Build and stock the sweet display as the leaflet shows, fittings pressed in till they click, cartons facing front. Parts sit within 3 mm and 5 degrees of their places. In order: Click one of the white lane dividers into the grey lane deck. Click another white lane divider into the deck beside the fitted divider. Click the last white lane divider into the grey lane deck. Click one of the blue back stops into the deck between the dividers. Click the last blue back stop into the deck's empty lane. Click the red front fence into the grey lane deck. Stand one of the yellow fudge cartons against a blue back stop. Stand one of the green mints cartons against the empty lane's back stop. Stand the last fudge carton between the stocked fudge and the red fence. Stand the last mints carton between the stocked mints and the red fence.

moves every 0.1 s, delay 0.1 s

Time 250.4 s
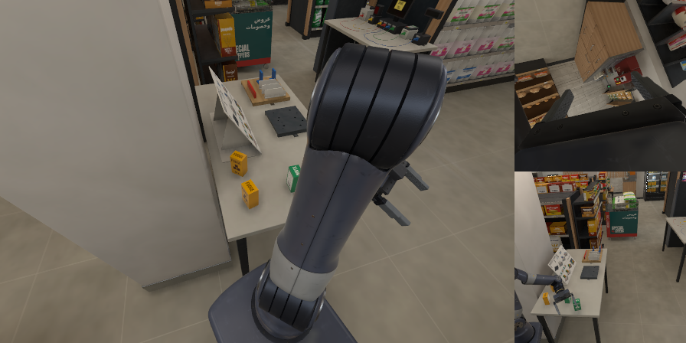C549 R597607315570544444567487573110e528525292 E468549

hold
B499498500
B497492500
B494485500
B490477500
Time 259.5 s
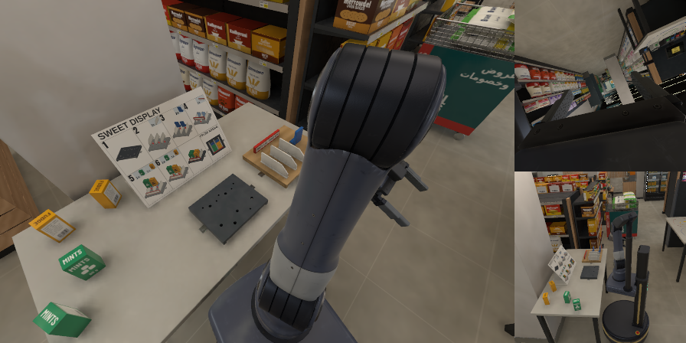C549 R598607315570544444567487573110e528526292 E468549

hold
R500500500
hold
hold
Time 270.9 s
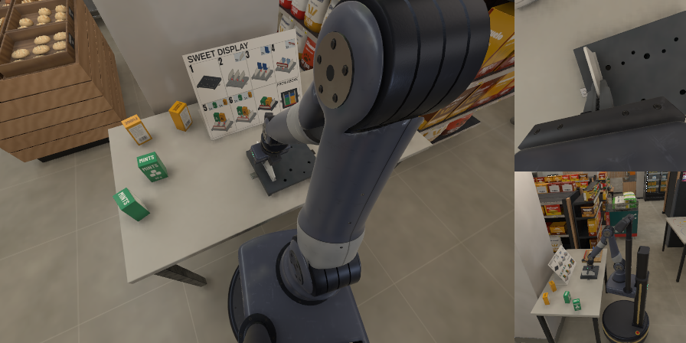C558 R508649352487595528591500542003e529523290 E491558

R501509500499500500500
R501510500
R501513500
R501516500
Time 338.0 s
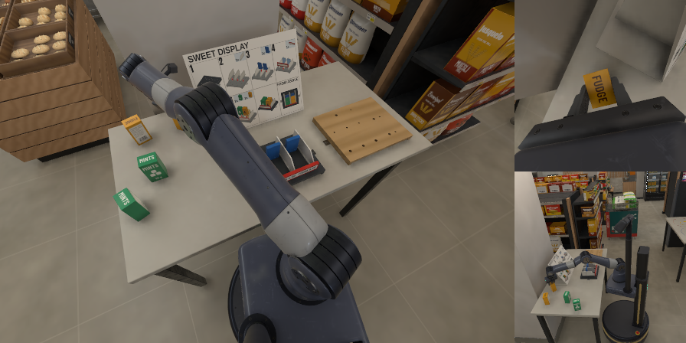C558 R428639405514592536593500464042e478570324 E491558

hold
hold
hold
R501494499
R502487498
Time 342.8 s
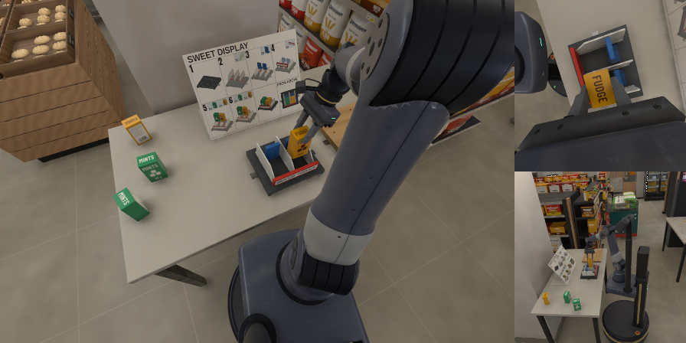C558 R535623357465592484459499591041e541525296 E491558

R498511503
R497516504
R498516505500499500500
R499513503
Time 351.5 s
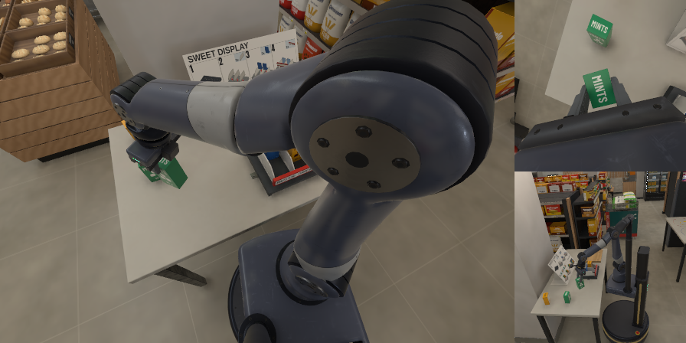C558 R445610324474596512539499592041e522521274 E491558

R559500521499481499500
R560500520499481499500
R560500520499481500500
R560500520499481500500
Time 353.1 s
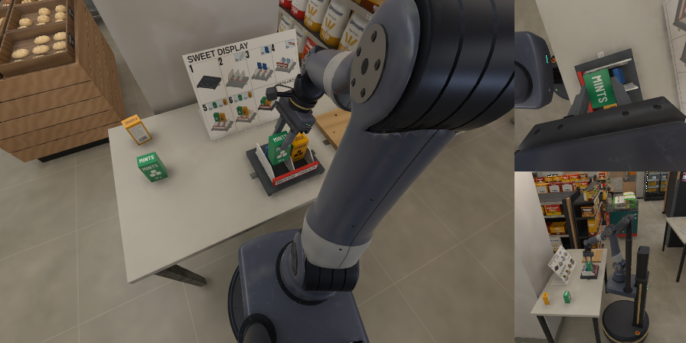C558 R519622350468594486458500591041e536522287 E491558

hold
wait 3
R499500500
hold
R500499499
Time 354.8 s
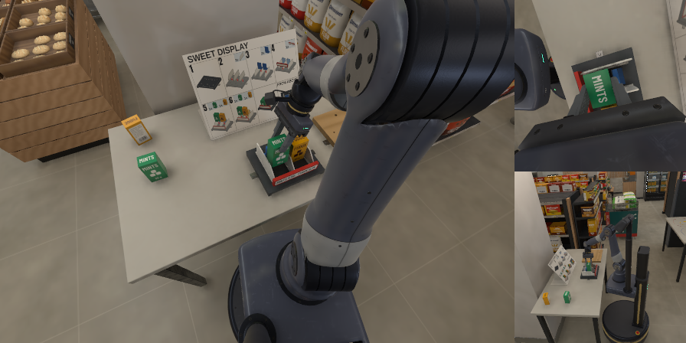C558 R518627351469594486458500591041e536523290 E491558

R499513502
R500510501
R500509500
R500506499
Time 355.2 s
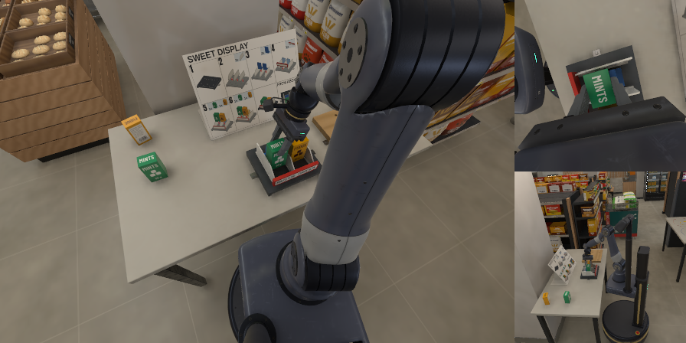C558 R517632352469594486457500591041e535524295 E491558

R500503499
hold
hold
R500499500
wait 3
R501500499500500500508
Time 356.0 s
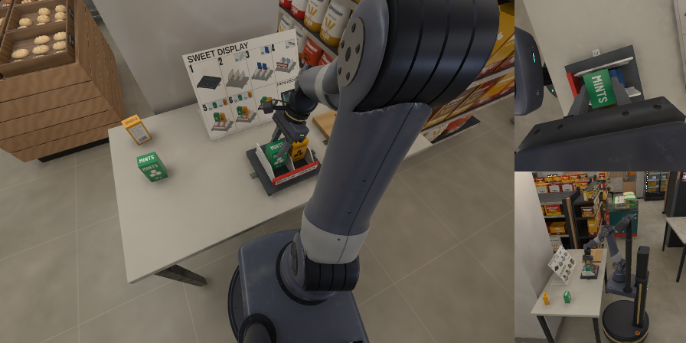C558 R517634352469594486458500591041e535525296 E491558

hold
hold
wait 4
R500497500
R500492500
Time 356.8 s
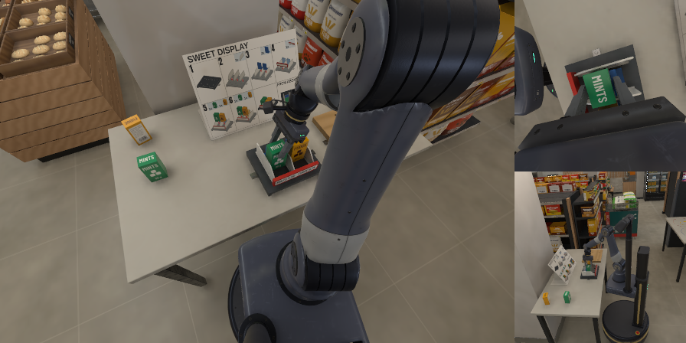C558 R517634352469594486458500591049e535525296 E491558

R500481500
R500470500500500500529
R493468501501502500500
R482475503501506500500
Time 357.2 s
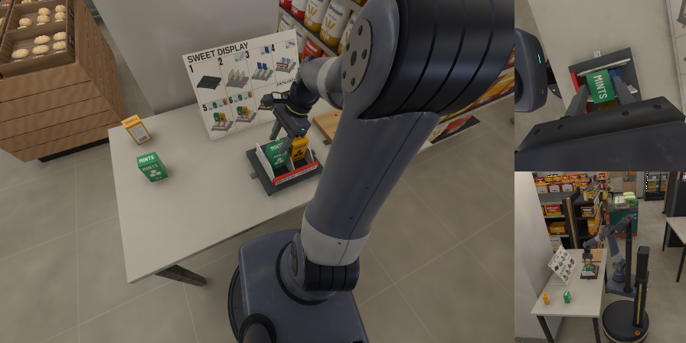C558 R517626352469594486458500591050e535523291 E491558

R466485508501510499500
R452495511501515499500
R441499514502518499500
R438499514503519500500
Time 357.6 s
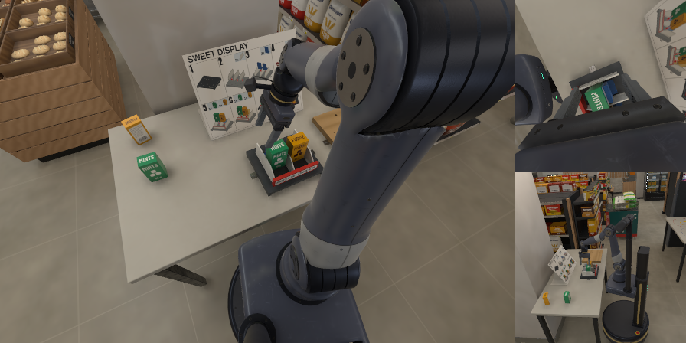C558 R504619355468595492471499596078e532522287 E491558

R437500514503520501500
R436500515502520502500
R436500515502520502500
R437500515503520502500
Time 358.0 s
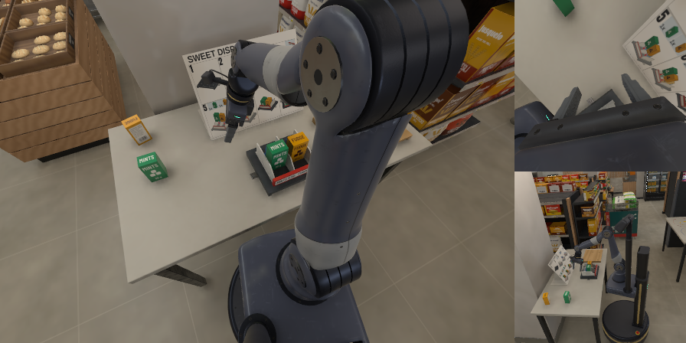C558 R476619361468595504500496600078e525524291 E491558

R437499515503520503500
R437499515502519504500
R438499515502519505500
R436500515503519506500
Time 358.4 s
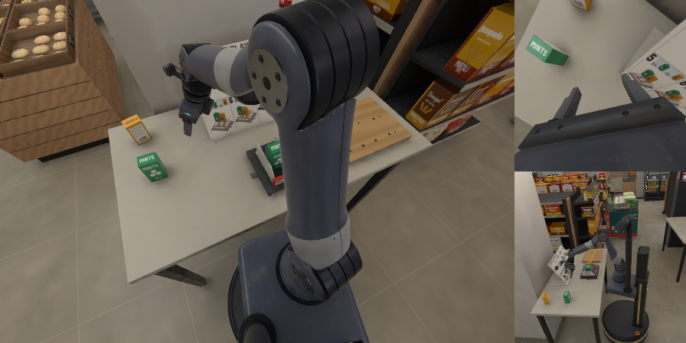C558 R449618368468593516529493596078e513528297 E491558

R436501515503519506500
R437503515502519506500
R438510515502519507500
R438519515503519508500
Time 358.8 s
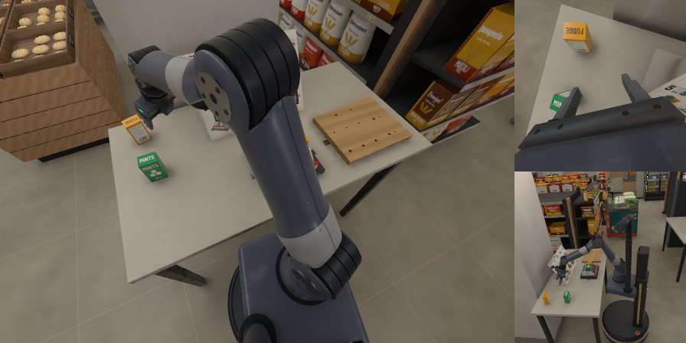C558 R422619374467590528555494583078e497536303 E491558

R443521514503517507500
R451517512502514507500
R466510509502510505500
R481505505501506503500
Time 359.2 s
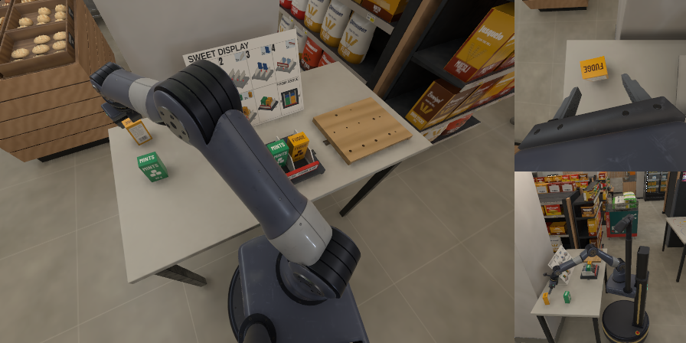C558 R397626380467586539574498567078e481551308 E491558

R494500502
hold
R501499500501500501500
R501499500
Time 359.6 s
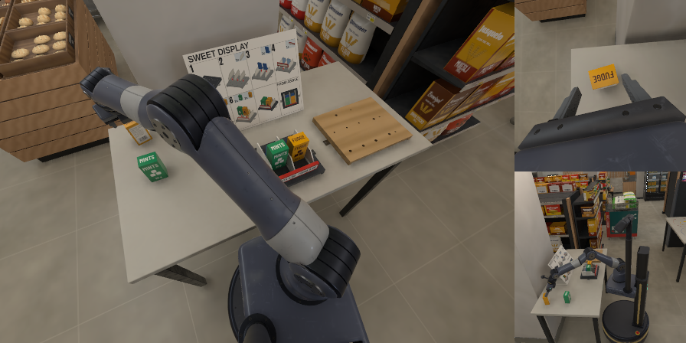C558 R392628381467585541578500563078e477556309 E491558

hold
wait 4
R502498499
hold
hold
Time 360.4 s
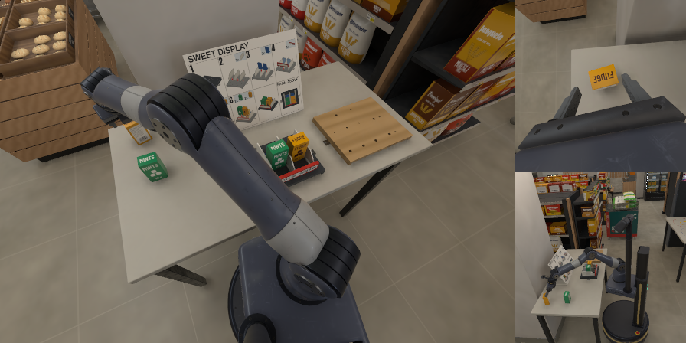C558 R392628381467584542578500563078e477555309 E491558

hold
R500501503
R498502507500500500497
R496505511
R495506513499500500497
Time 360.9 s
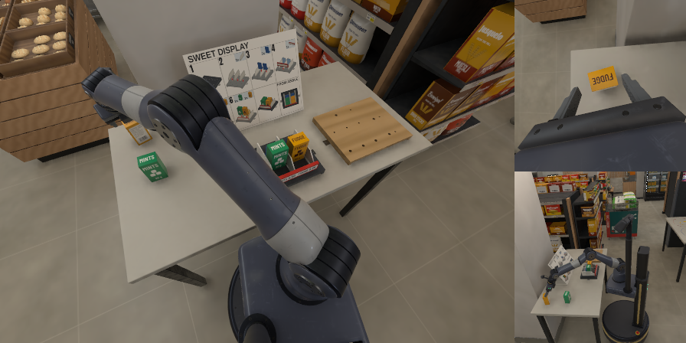C558 R391628383467585542578500563076e476557310 E491558

R497508510
R500510505500500500497
R501515501
R501518499500500500497
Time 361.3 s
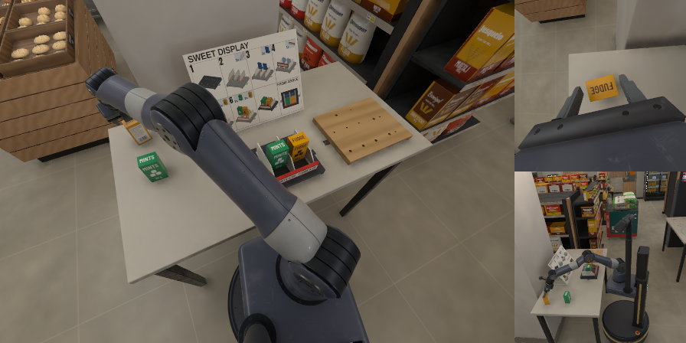C558 R389632387467585541578500563070e474563313 E491558

R501514499
R501508499501500500497
hold
hold
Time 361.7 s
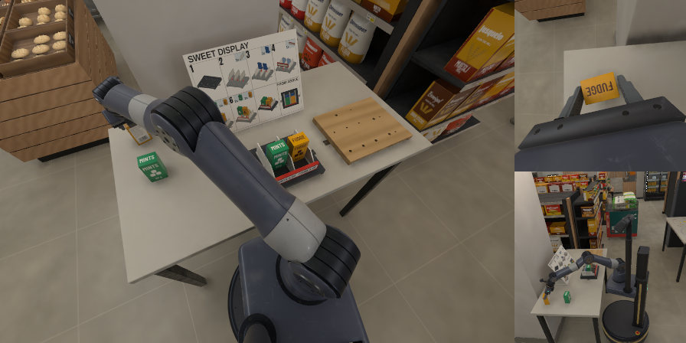C558 R389639387467585541578500563064e473565314 E491558

hold
R501499499500500500497
hold
R501499499500500500497
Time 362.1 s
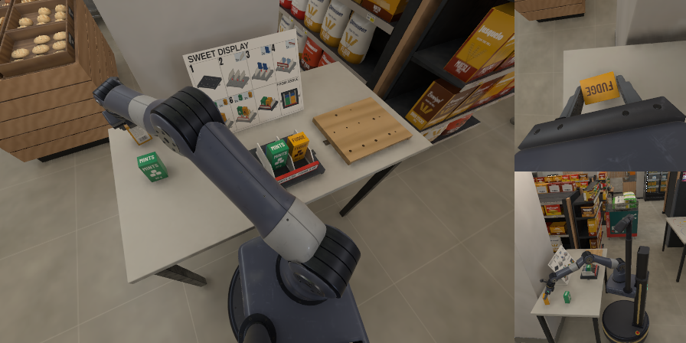C558 R389639387467585542578500563061e473565314 E491558

hold
R501499500500500500497
hold
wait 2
R502495499
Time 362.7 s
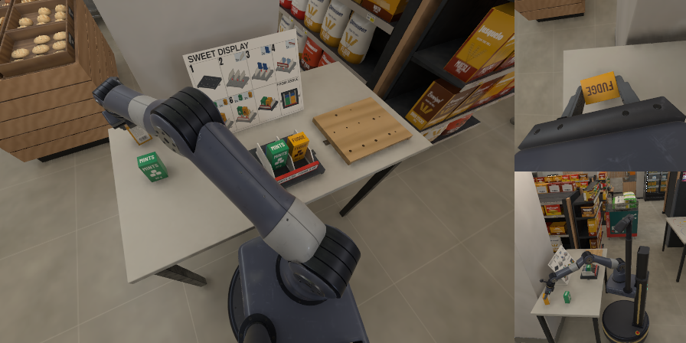C558 R389639387467585541578499563057e473565314 E491558

R502489499
R504475499499502501500
R509462498497504502500
R520449495493510503500
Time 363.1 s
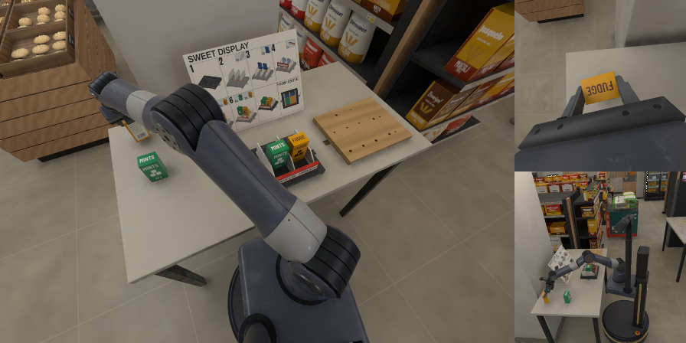C558 R390632387467585541579501561057e474563313 E491558

R532443491488517504500
R542443489485523505500
R549446488483527505500
R551458486483529504500
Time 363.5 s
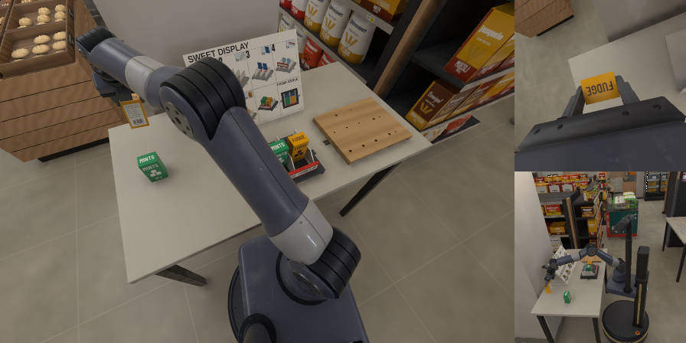C558 R405609383472590533592516536057e483550310 E491558

R552471486483530503500
R551486486484530502500
R551495487484530501500
R552499487485531500500
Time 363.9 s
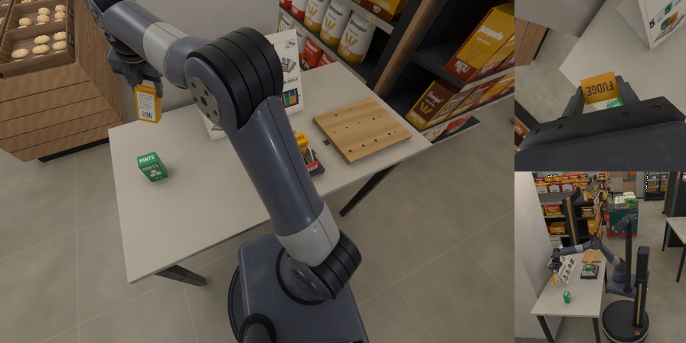C558 R426599377479596521597523489057e496539305 E491558

R552500486485531500500
R551500486486531498500
R551499486487532497500
R551499486488532496500
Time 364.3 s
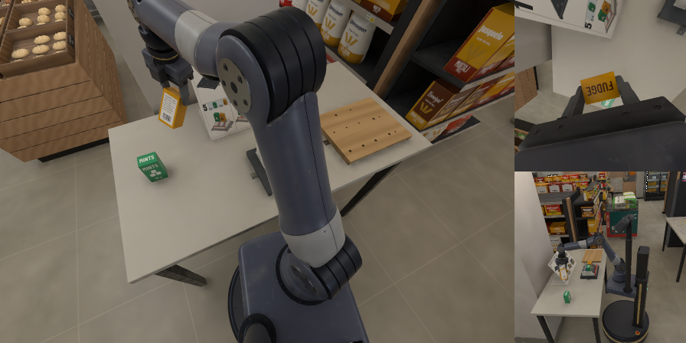C558 R447599372487599508581515443057e506532302 E491558

R553499486488532495500
R552500487488531494500
R551500487489531493500
R551499486490531492500
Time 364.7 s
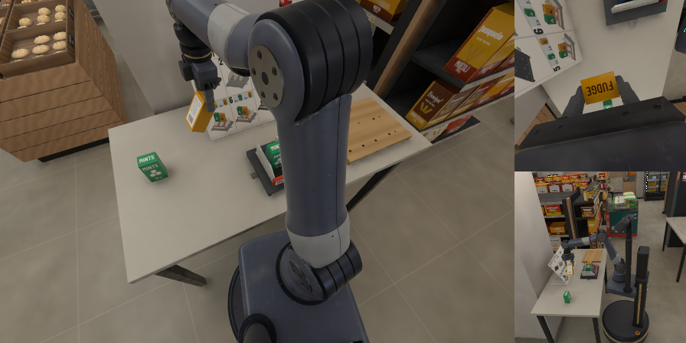C558 R469599366495600494545497411057e515528299 E491558

R551499486491531491500
R551499487492531489500
R550498487492530488500
R551498487493531488500
